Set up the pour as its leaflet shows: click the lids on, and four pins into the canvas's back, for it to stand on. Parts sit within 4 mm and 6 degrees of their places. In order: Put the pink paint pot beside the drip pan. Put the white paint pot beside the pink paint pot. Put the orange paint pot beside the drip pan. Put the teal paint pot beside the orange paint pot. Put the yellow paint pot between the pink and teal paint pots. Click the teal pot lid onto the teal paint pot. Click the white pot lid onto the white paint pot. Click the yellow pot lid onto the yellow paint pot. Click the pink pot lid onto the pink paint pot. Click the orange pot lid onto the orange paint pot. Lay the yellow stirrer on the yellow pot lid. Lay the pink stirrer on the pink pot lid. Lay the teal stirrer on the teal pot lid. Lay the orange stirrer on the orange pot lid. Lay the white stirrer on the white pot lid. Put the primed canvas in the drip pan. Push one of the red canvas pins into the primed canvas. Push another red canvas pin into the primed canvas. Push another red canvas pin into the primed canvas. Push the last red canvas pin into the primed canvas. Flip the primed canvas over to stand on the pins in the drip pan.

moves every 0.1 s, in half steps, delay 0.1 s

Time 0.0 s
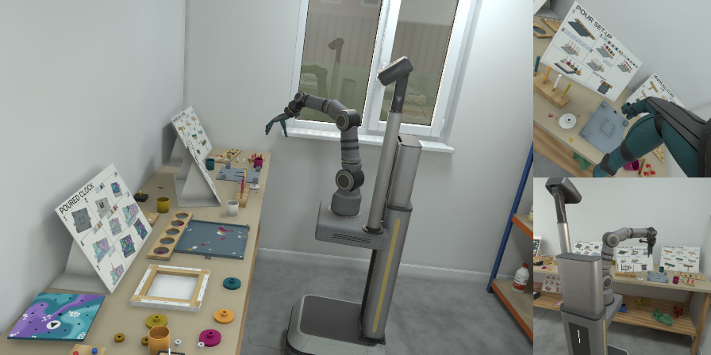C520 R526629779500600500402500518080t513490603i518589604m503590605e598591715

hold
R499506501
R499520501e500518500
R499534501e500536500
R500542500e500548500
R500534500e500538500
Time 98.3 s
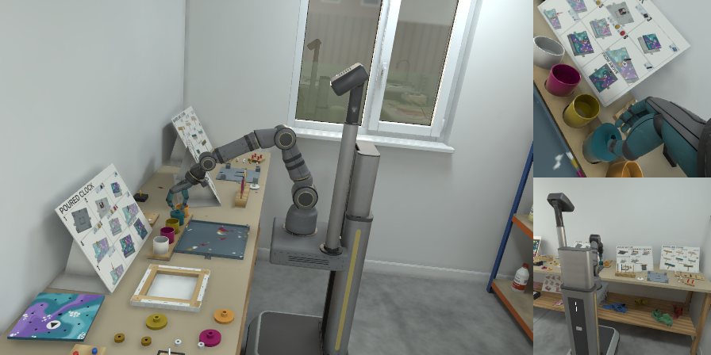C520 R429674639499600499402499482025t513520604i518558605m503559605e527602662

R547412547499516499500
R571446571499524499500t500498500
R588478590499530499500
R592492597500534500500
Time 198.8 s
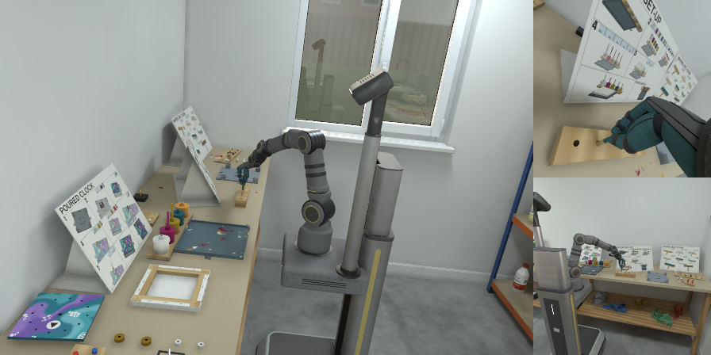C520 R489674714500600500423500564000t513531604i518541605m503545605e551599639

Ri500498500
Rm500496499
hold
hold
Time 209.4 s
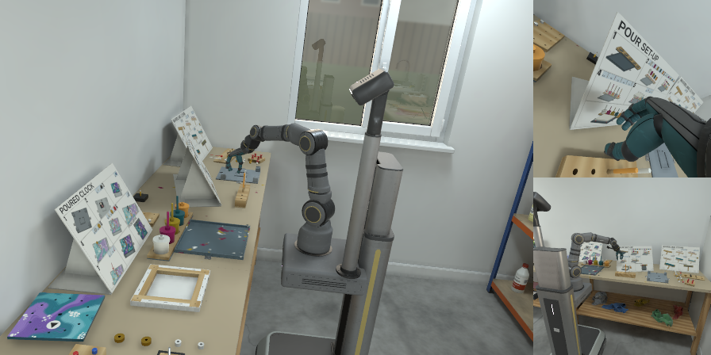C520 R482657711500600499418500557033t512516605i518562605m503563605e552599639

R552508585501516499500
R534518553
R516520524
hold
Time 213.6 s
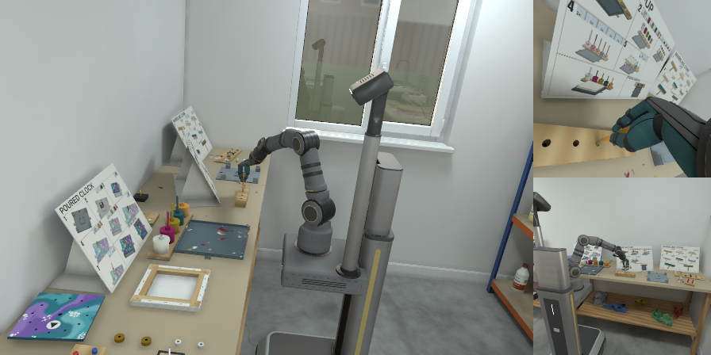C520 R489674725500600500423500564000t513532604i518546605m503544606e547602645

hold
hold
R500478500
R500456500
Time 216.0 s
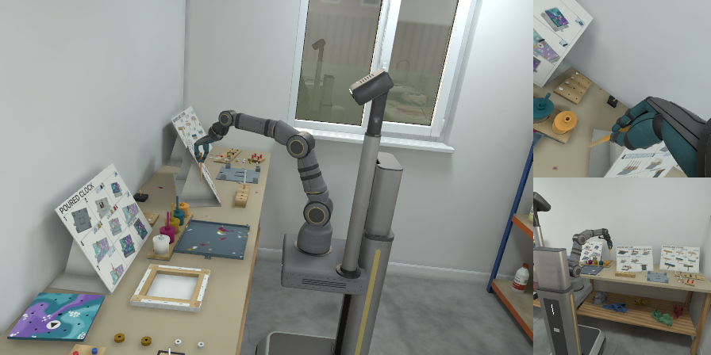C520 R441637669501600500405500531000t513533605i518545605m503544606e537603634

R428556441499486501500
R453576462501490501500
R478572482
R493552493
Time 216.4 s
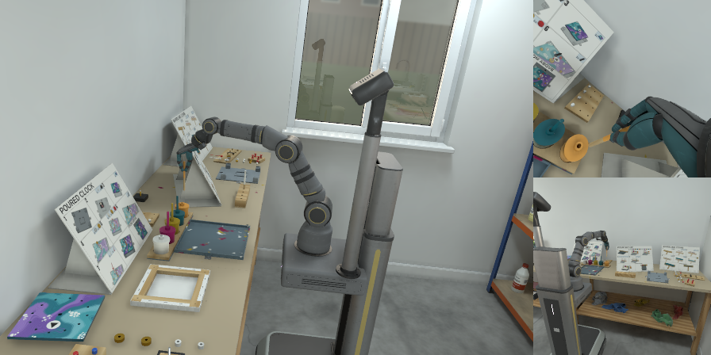C520 R429647659500600500403500523000t513533605i518545605m503544606e530607633

R500526500
R500512503
hold
hold
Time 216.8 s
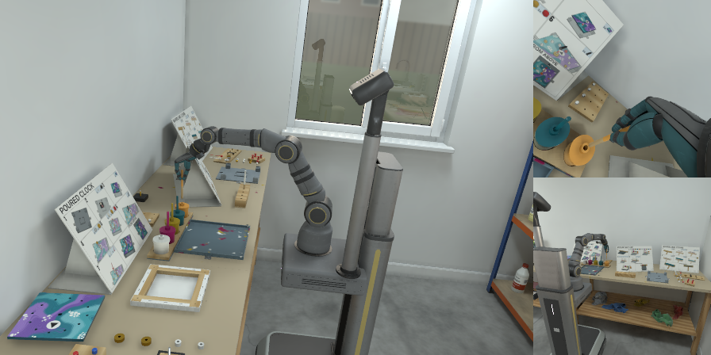C520 R429652658500600500403500523000t513533605i518545605m503544606e530607633

hold
hold
hold
R501498501
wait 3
R501510501
R501520501
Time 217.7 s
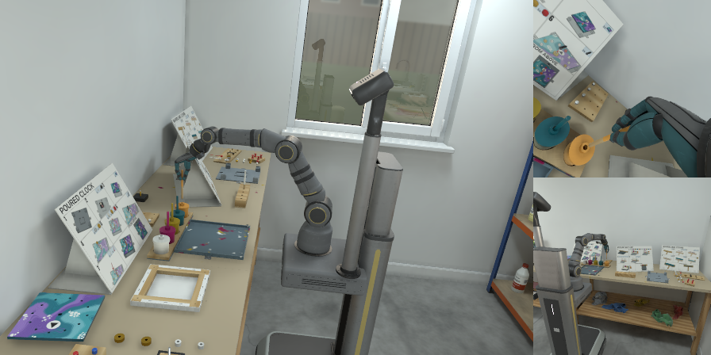C520 R429653658500600500403500523000t513533605i518545605m503544606e531606633

R501522501
R501516501
R501508501
hold
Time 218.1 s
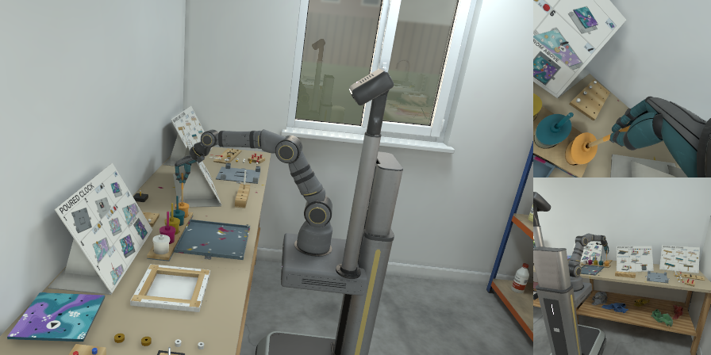C520 R429656659500600500403500523000t513533605i518545605m503544606e531606633

R500502500
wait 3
R499504501
R499510501
R499520501
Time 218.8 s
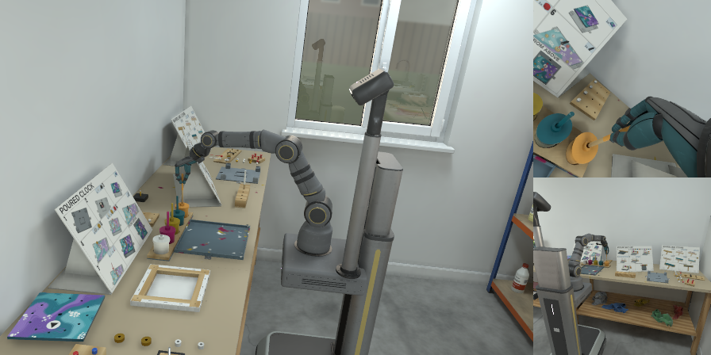C520 R429656658500600500403500523000t513533605i518545605m503544606e531606633

R500528500
R501538499
R500546497
R500554497
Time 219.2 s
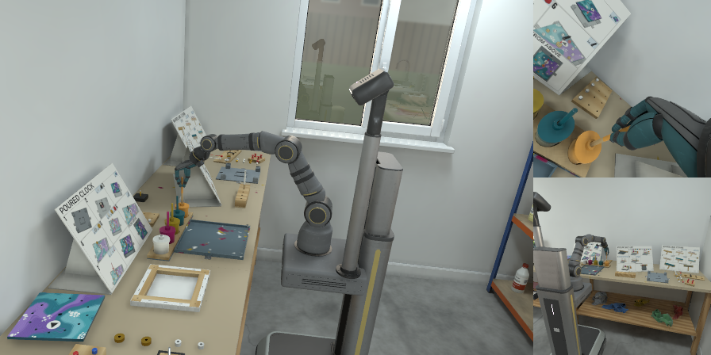C520 R429661658500600500403500523000t513533605i518545605m503544606e530607633

R500556497
R503550497
R503540497
R501524499
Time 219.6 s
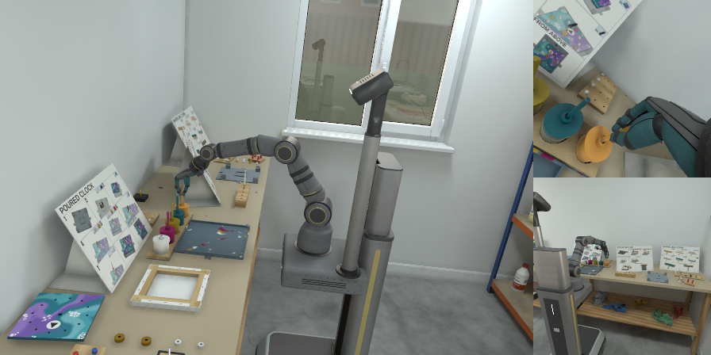C520 R430671658500600500403500523000t513533605i518545605m503544606e529607633

R500514500
hold
hold
hold
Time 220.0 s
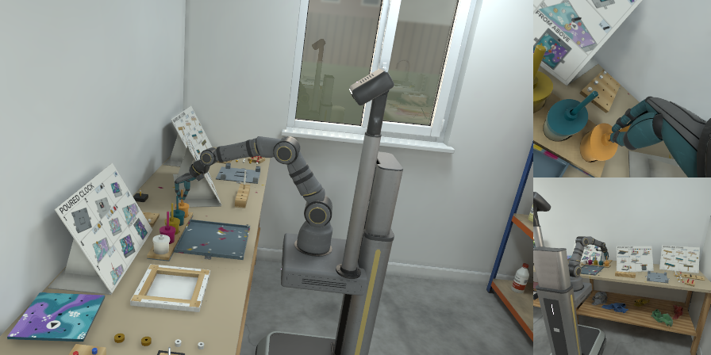C520 R430674657499600500403499523000t513533605i518545605m503543606e529607633

Rt500503499i499499500
Rt499498499i500503500m500503499
Rt499490500i500511500m500509500
R501500501t499484500i500514500m500516500
Rt500485500i500515500m501515500
Rm501511500
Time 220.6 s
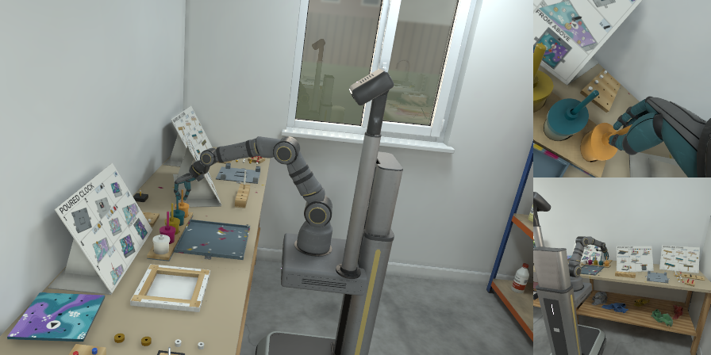C520 R430674657500600500403500523013t513526604i518553605m503551606e529608633

hold
R499500501i500501500
hold
hold
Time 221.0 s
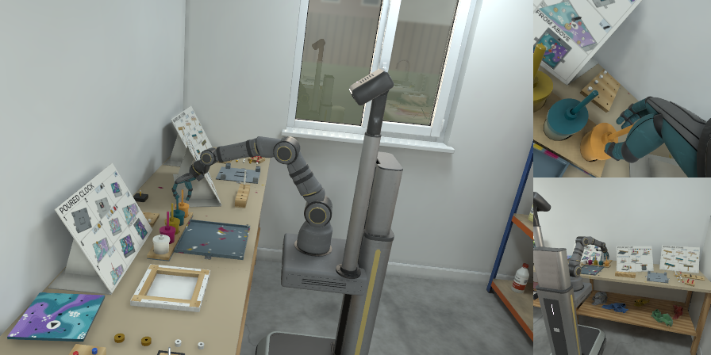C520 R430674658500600500403500523033t513517604i518562605m504562606e529607633

hold
R500498500
R500496500
R500486500
R501472501
R499436501
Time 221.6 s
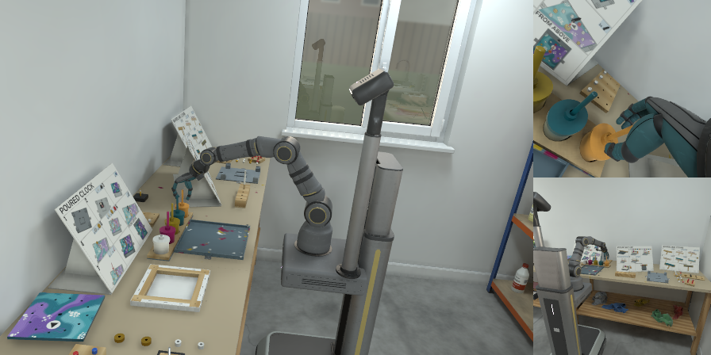C520 R430672658500600500403500523033t513516604i518562605m504562606e529607633

R505408503500502500500
R538410512500508500500
R576438526499516499500
R608470537499522499500
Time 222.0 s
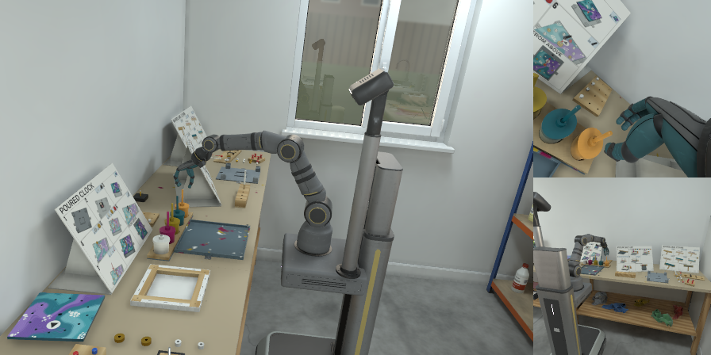C520 R435658659500600500404499527033t513516604i518562605m504562606e536603632

R619488547499526499500
R617498559500528500500
R611502573499528499500
R595502592499528499500
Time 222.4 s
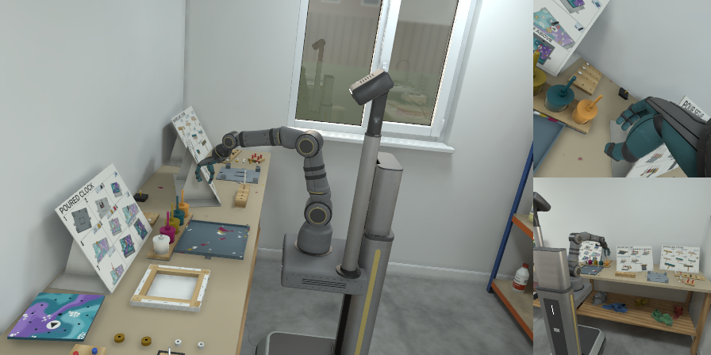C520 R453656667499600500408499540033t513516604i518562605m504562606e549598630

R583500605499528499500
R570500615500528497500
R564500620501528499500
R560500621501526499500
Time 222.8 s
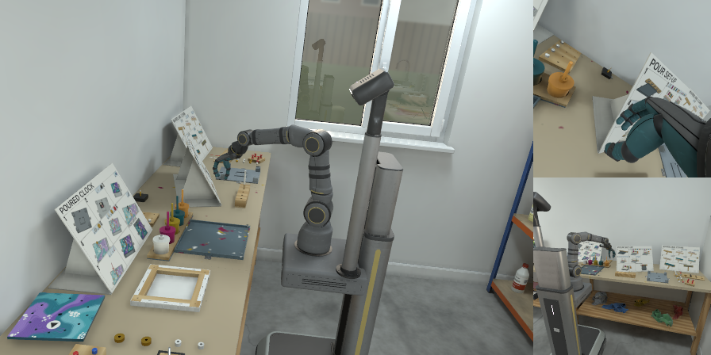C520 R468656686500600499417500555033t513516604i518562605m504562606e556597631

R558500622500526500500
R558500622500526500500
R558500622500528500500
R558500622501528499500
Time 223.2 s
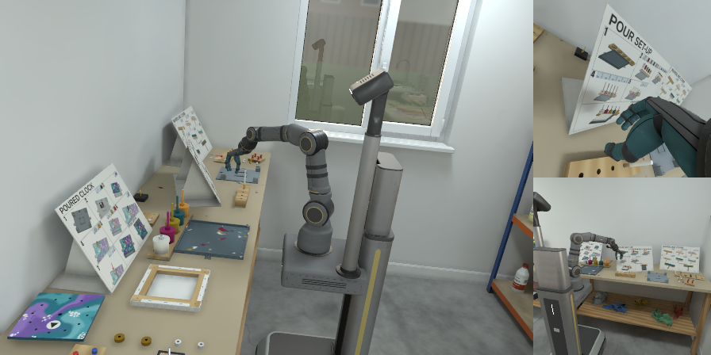C520 R478656708499600499427500568033t513516604i518562605m504562606e553598635

R558500620501528499500
R556502614501524499500
R549504601500522500500
R534512571500516500500
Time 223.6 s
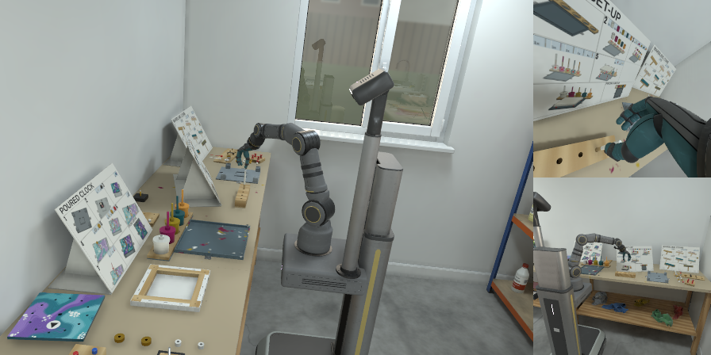C520 R490657731500600499440501580033t513516604i518562605m504562606e545602644

R517518541
R508518515
hold
R500504500
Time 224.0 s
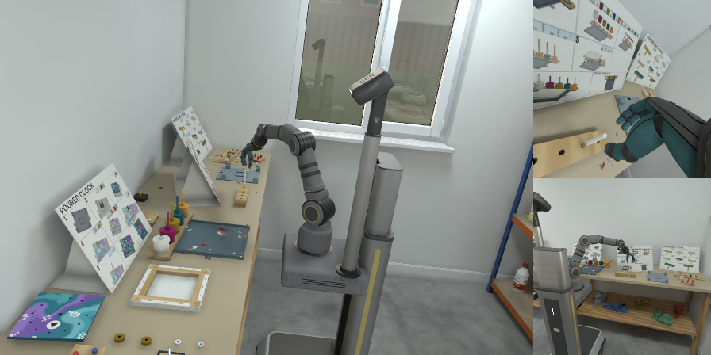C520 R492659736500600499443501582033t513516604i518562605m504562606e544603647

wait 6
R497500500
hold
hold
hold
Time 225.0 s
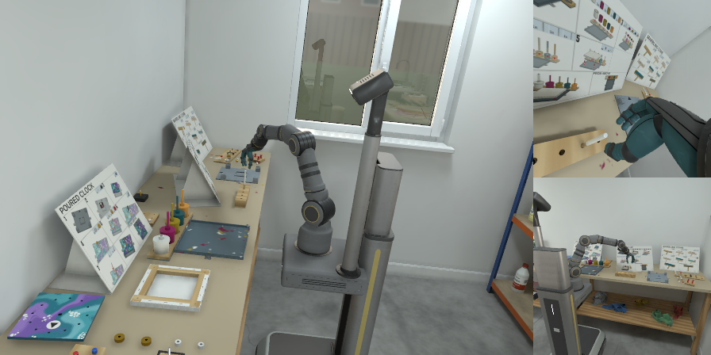C520 R492660736500600499443501582033t513516604i518562605m504562606e544603647

R493522495t500503500i500498500m500497499
R488544492501500499500t500502500i500499500m500499499
R486562491t500504500i499498500m500498500
R492562494i500497500m500497500
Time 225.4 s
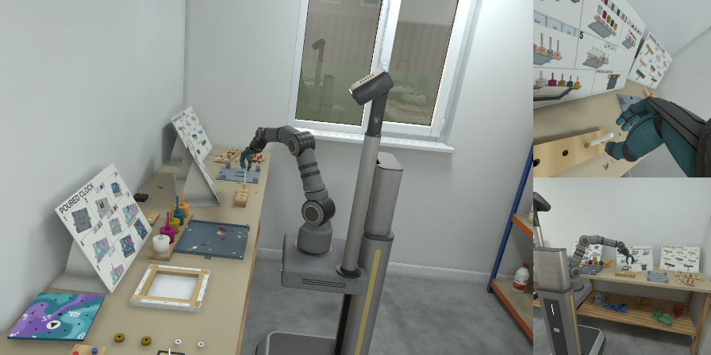C520 R490666735500600500443500582029t513519604i518561605m504560605e543604647

R499552499t500503500i500498500m500499500
R500536500t500500501m500498500
R500520500t500501500i500499500
R499510499t500503500i500498500
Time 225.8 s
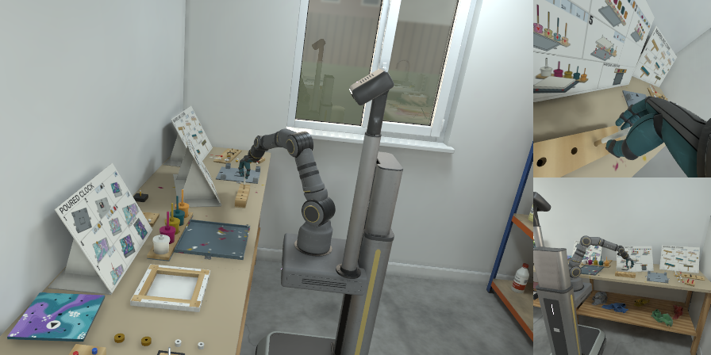C520 R490673735500600500443500582025t513520605i518559605m504558605e542605648

Rt500501500i500499500
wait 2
Rt500502500i500498500m500498500
Rt500505500i500496500m500495500
Ri500496500
Rt499505500i500495500m500495500
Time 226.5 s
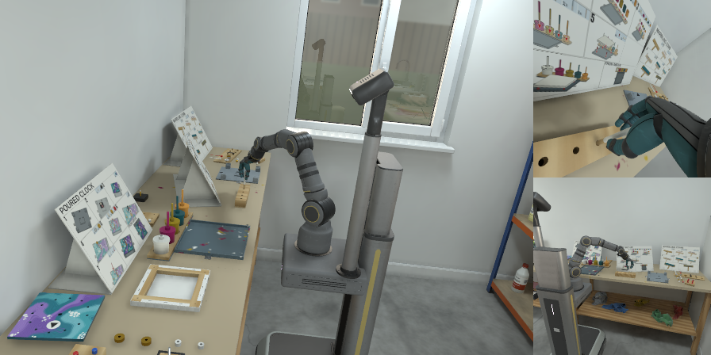C520 R490674734500600500443500582018t513524605i518555605m504555605e542605648

Rt499505500i500495500m500495500
Ri500495500m500495500
Rt500505500i500495500m500495500
Rt500505500i500495500m500495500
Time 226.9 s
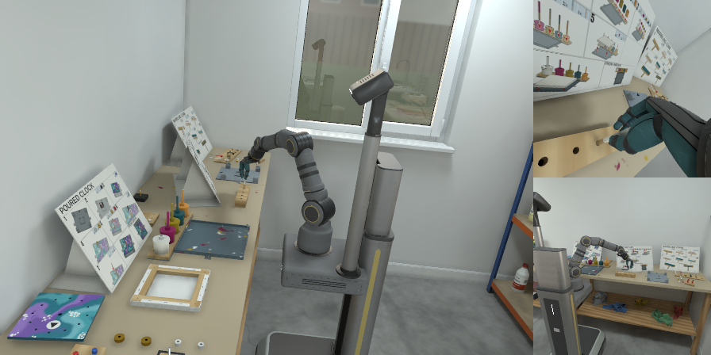C520 R490674734500600500443500582007t512530605i518550605m504549605e542605648

Rt500505500i500495500m500495500
Rt500500499i500495500m500499500
Rt500504499i500498499m500499499
Rt500505498m500499499
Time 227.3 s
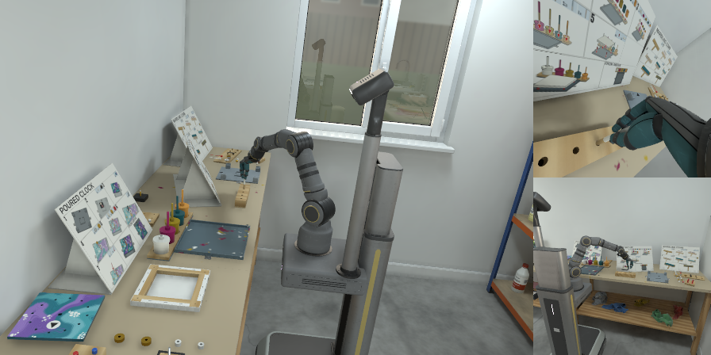C520 R490674734500600500443500582001t513532605i518545606m504546606e542605648

Rt500507498m500497499
hold
Rt500504499i499498500
hold
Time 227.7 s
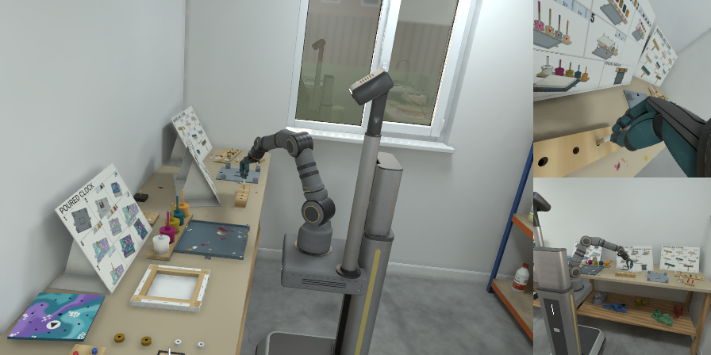C520 R490674734500600500443500582000t513534604i518545605m503547606e542605648

hold
hold
R500478500
R500454500
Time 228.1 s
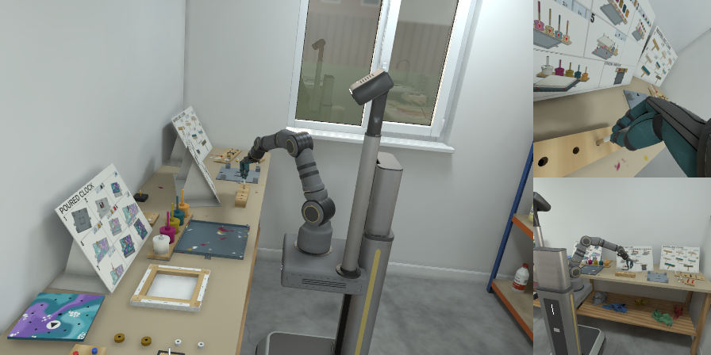C520 R490674734500600500443500582000t513533605i517545606m503546606e542605648

R500426500
R499408501
R499390501
R497378497
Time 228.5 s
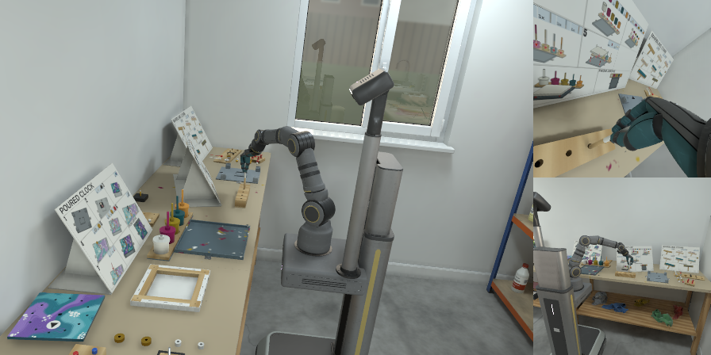C520 R490661735500600500443500582000t513533605i517545606m503546606e543603646

R490376480500496500500
R480388456500490500500
R465422424500482500500
R455458398500476500500
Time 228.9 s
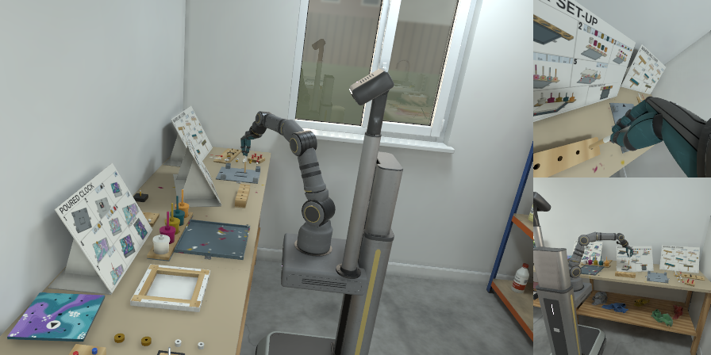C520 R488640730500600500440500580000t513533605i517545606m503546606e546601643

R447486381499472501500
R446496376499470501500
R443498376499470501500
R443500376499470499500
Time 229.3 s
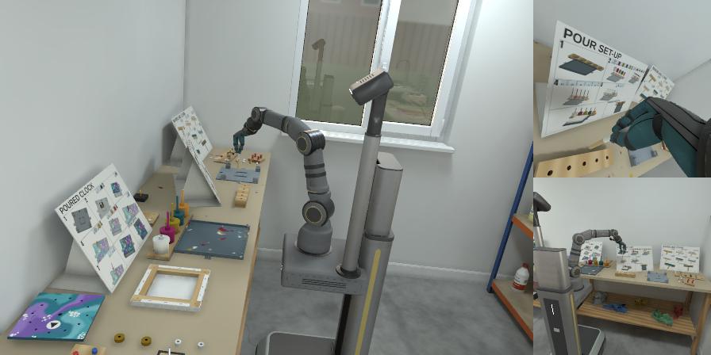C520 R481637712500600500429500571000t513533605i517545606m503546606e551599636

R443500376499470499500
R446500376499470499500
R445500378500470500500
R445500378499470501500
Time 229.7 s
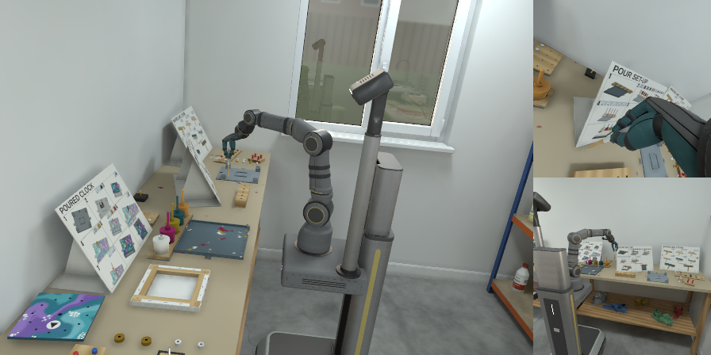C520 R470636687500600500416500555000t513533605i517545606m503546606e558597631

R443500376499470501500
R443500376497470500500
R443500376499470499500
R445500378500470500500
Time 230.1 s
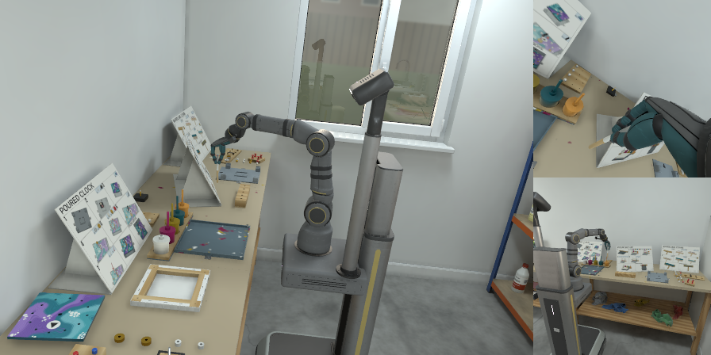C520 R461636668499600500409499541000t513533605i517545606m503546606e558597629

R445500378500470500500
R445500378499470501500
R445500378499470501500
R445500378499470501500
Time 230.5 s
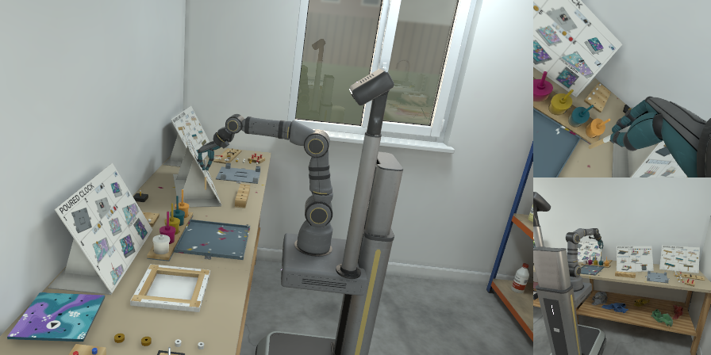C520 R451637643500600500402500521000t513533605i517545606m503546606e553597627

R446500376500470500500t499504499i500499499m500496498
R445500378500470500500
R445500378499470501500
R445500378499470501500
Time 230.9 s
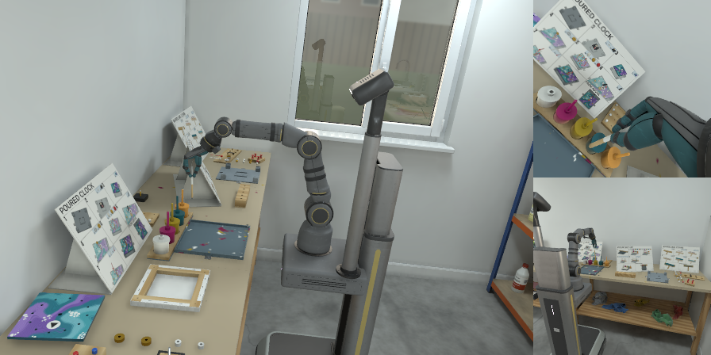C520 R441636621500600501400500503000t512533605i517545605m503546606e544600625

R445500378499470501500
R445502378499470501500
R447512381499472501500
R450528389499474501500
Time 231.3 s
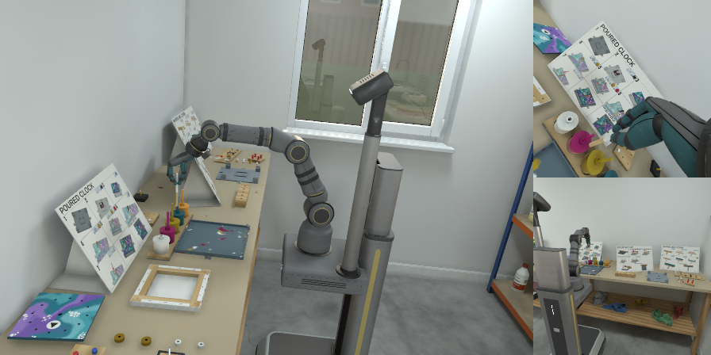C520 R432637599500600500401500484000t512533605i517545605m503546606e531606620

R462556416500480500500
R473578446500486500500
R489574475
R496554493
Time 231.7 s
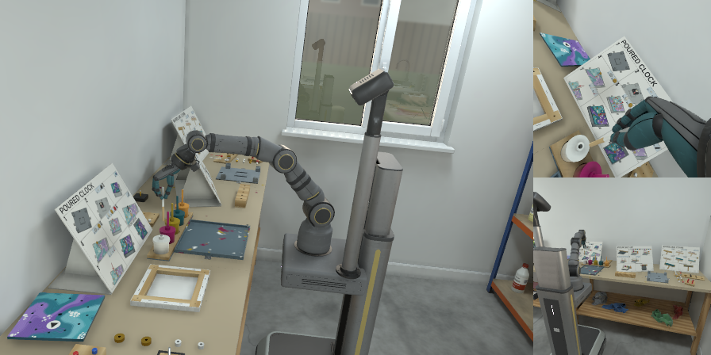C520 R426645585500600500404500473000t512533605i517545605m503546606e524611617

R500528500
R500512503499500501500
hold
hold
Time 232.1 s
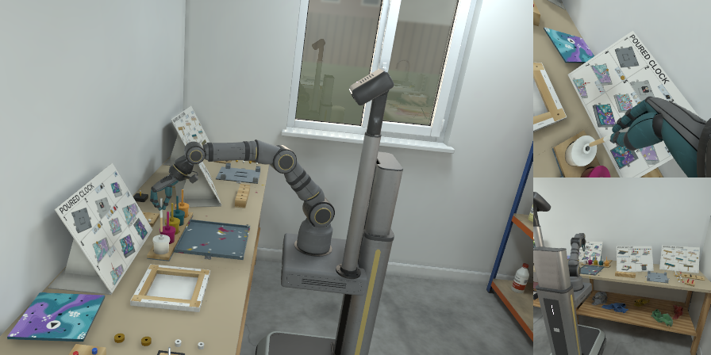C520 R425652584500600500404500472000t512533605i517545605m503546606e524611617

hold
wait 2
R501498504
hold
hold
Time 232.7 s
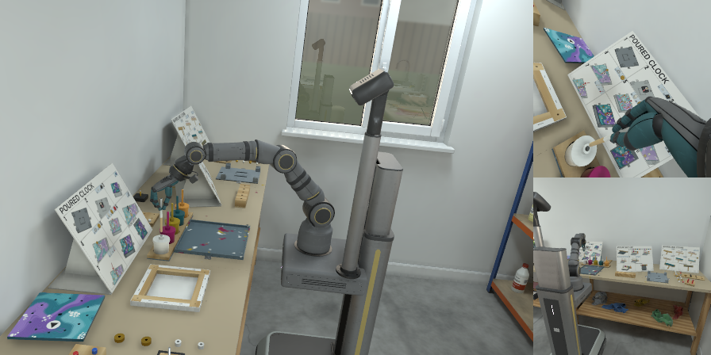C520 R425652584500600500404500472000t512533605i517545605m503546606e525611617

hold
R500510506
R501520510
R501522510
R500516506
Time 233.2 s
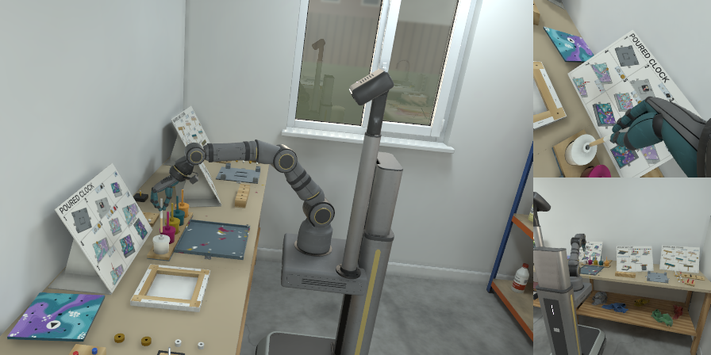C520 R425655585500600500404500472000t512533605i517545605m503546606e525611617

R500508503
hold
R500500503
hold
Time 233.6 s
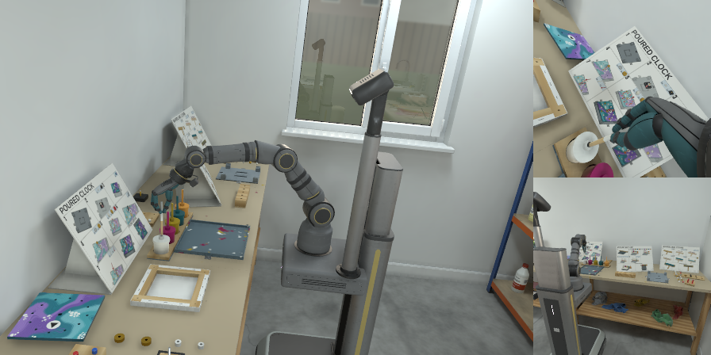C520 R425656586500600500404500472000t512533605i517545605m503546606e525611618

hold
R499504501
R497510500
R497520500
R500526500
R501538499
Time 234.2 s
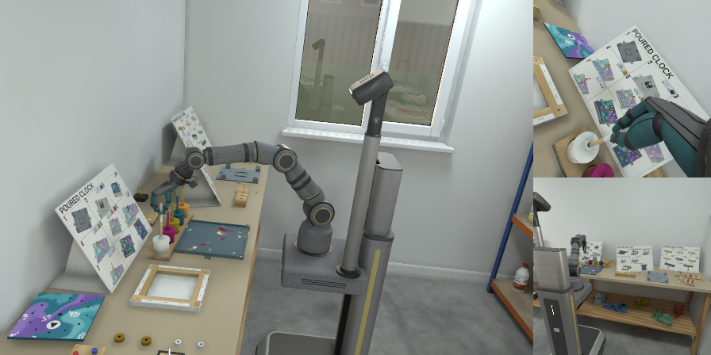C520 R425658585500600500404500472000t512533605i517545605m503546606e525611617

R501546499
R501554499
R503556500
R503550500
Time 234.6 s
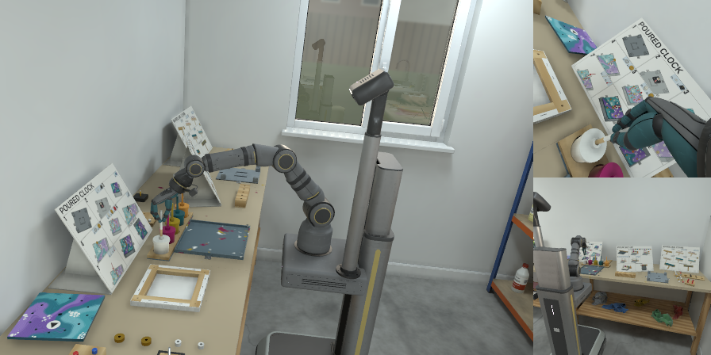C520 R425666585500600500404500472000t512533605i517545605m503546606e524611617

R503540500
R501524499
R500512500
hold
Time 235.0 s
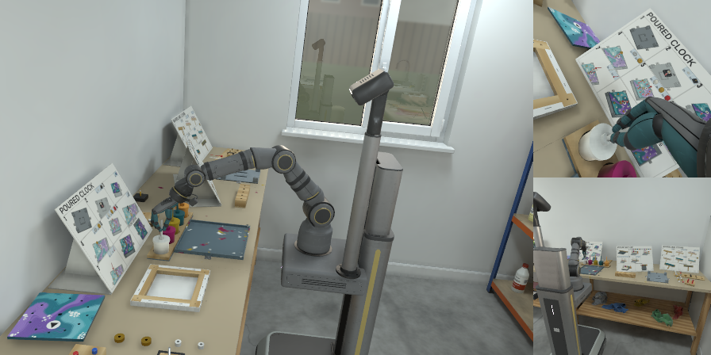C520 R425673585500600500404499472000t512533605i517545605m503546605e524612617

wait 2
Rt499502499m500499499
Rt499500500i500501500m500499500
Rt500499500m500501500
Rt500498500i500502500m500502500
Rt500498500i500503500m500503500
